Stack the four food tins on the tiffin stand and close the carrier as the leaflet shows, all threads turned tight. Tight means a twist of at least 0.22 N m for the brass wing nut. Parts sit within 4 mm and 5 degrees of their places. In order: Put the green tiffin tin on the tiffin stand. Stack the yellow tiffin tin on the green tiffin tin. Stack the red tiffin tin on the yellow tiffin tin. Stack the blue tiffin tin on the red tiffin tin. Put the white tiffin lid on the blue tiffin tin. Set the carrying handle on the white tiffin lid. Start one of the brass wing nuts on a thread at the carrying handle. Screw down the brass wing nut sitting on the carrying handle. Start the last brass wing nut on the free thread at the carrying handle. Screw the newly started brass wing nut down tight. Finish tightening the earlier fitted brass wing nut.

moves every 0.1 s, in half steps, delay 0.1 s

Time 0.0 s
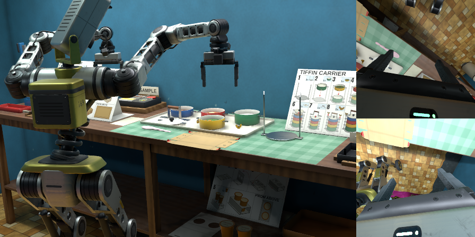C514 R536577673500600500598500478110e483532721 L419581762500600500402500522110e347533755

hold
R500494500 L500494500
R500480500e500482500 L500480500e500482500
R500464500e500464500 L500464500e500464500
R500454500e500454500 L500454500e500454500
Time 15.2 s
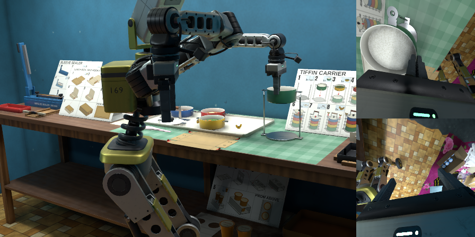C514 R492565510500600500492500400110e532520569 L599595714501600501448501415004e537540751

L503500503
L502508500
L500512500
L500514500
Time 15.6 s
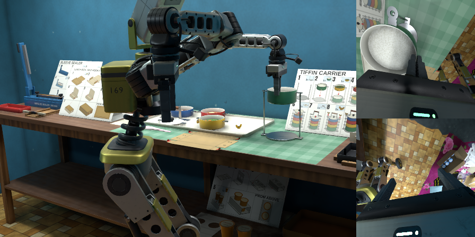C514 R492565510500600500492500400110e532520569 L599597714500600501448501415004e537540751

L500512502
hold
L500500500
hold
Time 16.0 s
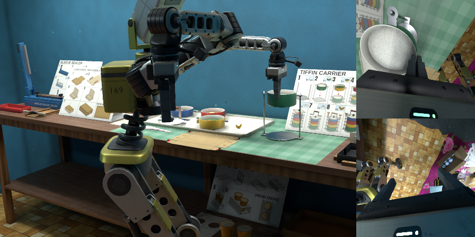C514 R492565510500600500492500400110e532520569 L599599715500600501448501415004e537541751

hold
L500514500
L500534500
L500554502
L500562500
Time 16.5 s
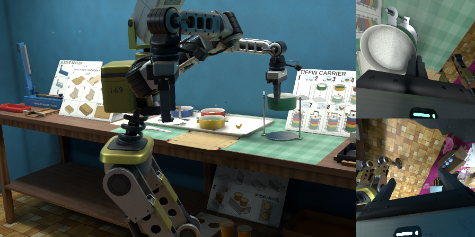C514 R492565510500600500492500400110e532520569 L599604715500600501448501415004e538543751

L500566500
L500564500
L500564500e508520494
L500564500e508520492
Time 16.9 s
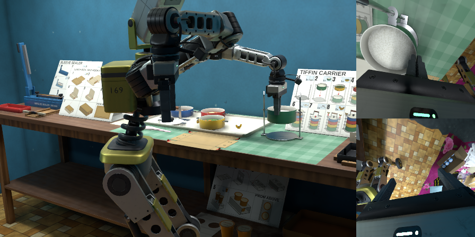C514 R492565510500600500492500400110e532520569 L599621714500600501448501415004e539550751

L500560500e508522492
L500552500
L500536500
L500524500
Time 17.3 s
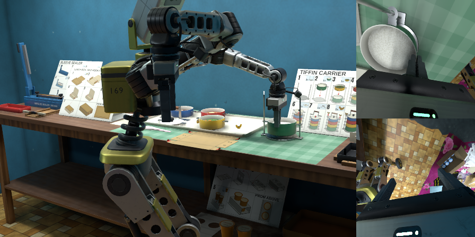C514 R492565510500600500492500400110e532520569 L599632714500600501448501415004e541554749

L500510500
L500502500500500500500
hold
hold
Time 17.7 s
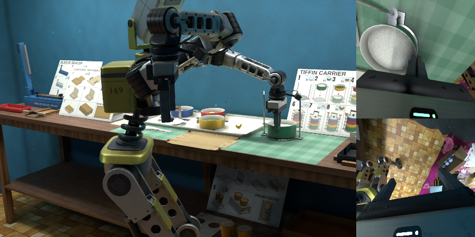C514 R492565510500600500492500400110e532520569 L600634714500600501448501415004e541555749

L500506500500500500516
hold
hold
L500500500
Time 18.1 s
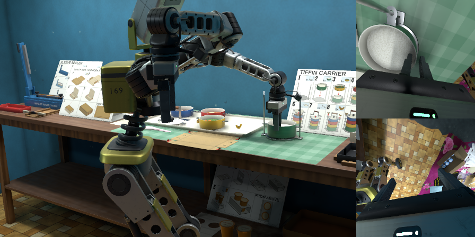C514 R492565510500600500492500400110e532520569 L600634714500600501448501415020e541555749

L498486500
L498466501498500500500
L492440506
L482412514
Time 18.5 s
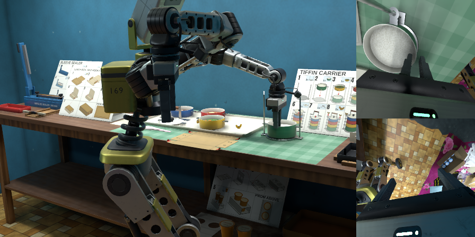C514 R492565510500600500492500400110e532520569 L599630715500600500448500415020e540554750

L460408527500502502500
L437426546
L417456562500504502500
L404482569e403500573
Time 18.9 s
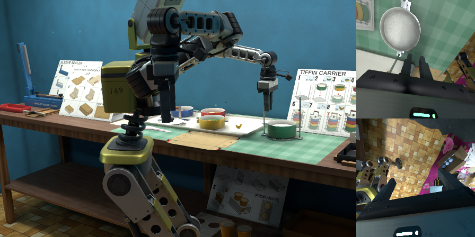C514 R492565510500600500492500400110e532520569 L589612722500600500447500415020e531547759

L399500574500504502500e397512567
L397512573
L397520573500504502500
L400526572500504500500
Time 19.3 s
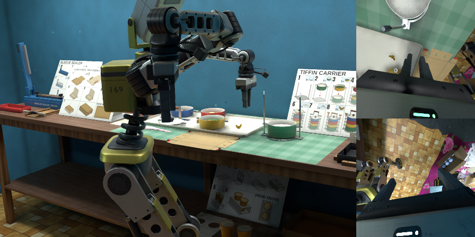C514 R492565510500600500492500400110e532519569 L568613738500600499445500417020e509550774

L400528572502504500500
L400532572501504502500e376546510
L404532571500504502500
L407530567
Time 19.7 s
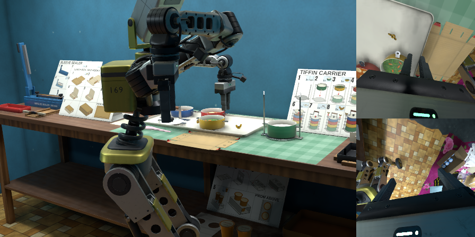C514 R492565510500600500492500400110e532520569 L547619754500600500442500418020e483559780

L415526561500502500500
L428524550e415522477
L447518538501502502500e441518481
L465512526
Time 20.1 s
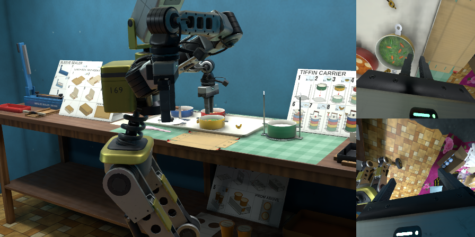C514 R492565510500600500492500400110e532520569 L530624766500600499441500419020e460565776

L480506516
L492502506500500500500
hold
hold
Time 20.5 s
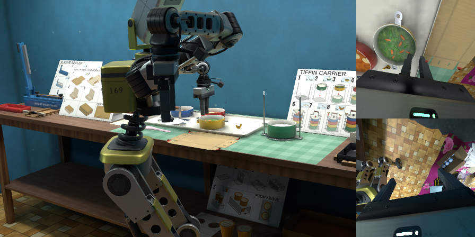C514 R492565510500600500492500400110e532520569 L526625769500600500440500420020e454566774

hold
hold
L500514500
L500528500
L500536500
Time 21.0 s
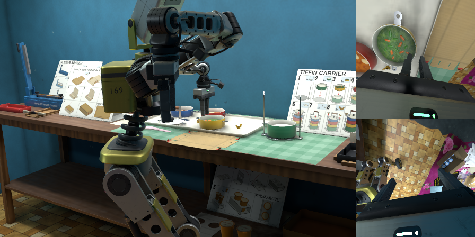C514 R492565510500600500492500400110e532520569 L526627769500600500440500420020e454566774

L500540500
L500538498
L500530500e500506500
L500516500
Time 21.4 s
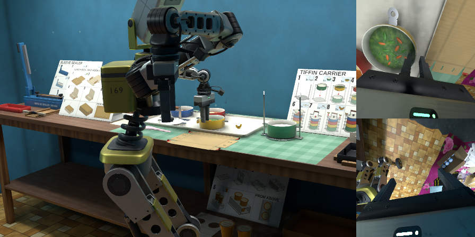C514 R492565510500600500492500400110e532520569 L526635769500600500440500420020e456565775

hold
hold
L500500500500502500480
hold
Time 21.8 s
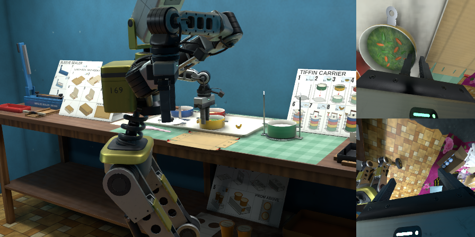C514 R492565510500600500492500400110e532520569 L526637769500600500440500420018e456566775

hold
hold
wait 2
L502478499
L507454496
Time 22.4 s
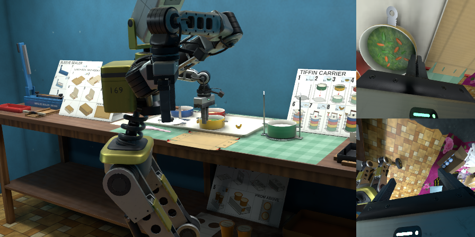C514 R492565510500600500492500400110e532520569 L526637769500600500440500420003e456566775

L525432484500498498500
L545420470e538494514
L560416459e565494518
L567418455502498500500
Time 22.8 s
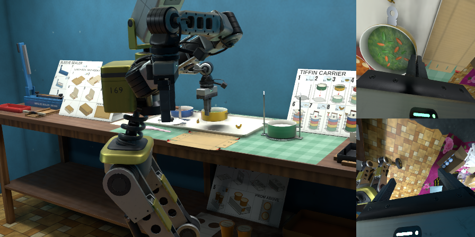C514 R492565510500600500492500400110e532520569 L531624765500600499441499420004e460565776

L568420451
L568420451500498498500
L568420451500498498500
L567420453500498498500
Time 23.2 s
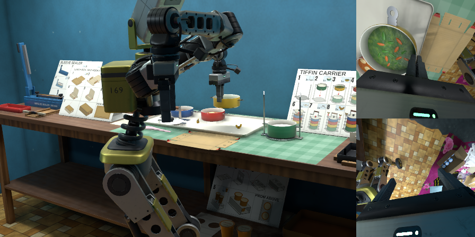C514 R492565510500600500492500400110e532520569 L545607755499600500442499419004e478560780

L570422452500498498500
L570426450500498500500
L576436445500496500500
L583448440e591446465
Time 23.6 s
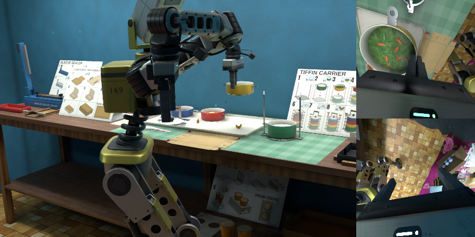C514 R492565510500600500492500400110e532520569 L560590744499600499443499418004e498551778

L588464438500498498500
L590478436502496499500
L591494434
L593502435500498498500
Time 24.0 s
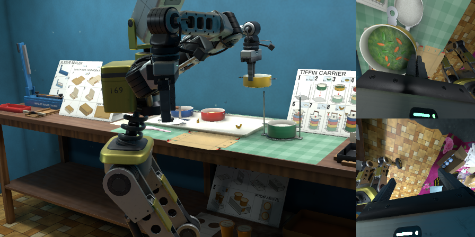C514 R492565510500600500492500400110e532520569 L578582730499600499445498416004e518541768

L590508436500496498500
L581518442500496498500
L550540463
L522556485
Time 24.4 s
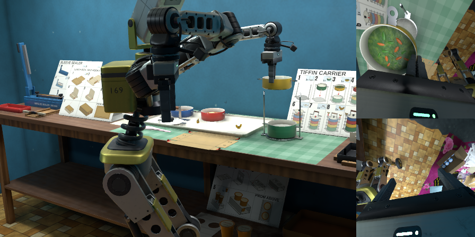C514 R492565510500600500492500400110e532520569 L597584716498600499447498415004e535538753

L504552499
L500534502
L498516501
hold
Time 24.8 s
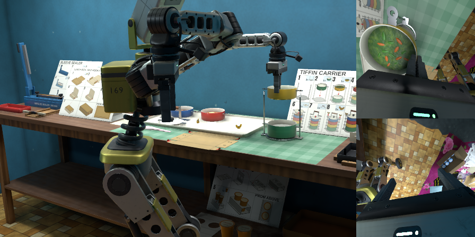C514 R492565510500600500492500400110e532520569 L599594714499600499447498415004e538542751

L500498502
hold
hold
L500498500502500499500
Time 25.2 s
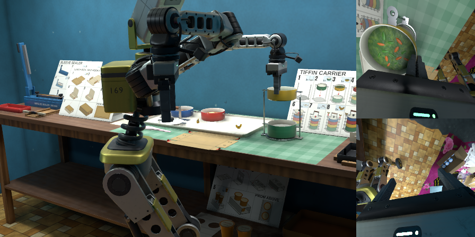C514 R492565510500600500492500400110e532520569 L599595714499600499448498415004e538543752

hold
hold
L500500500502500499500
L500502500
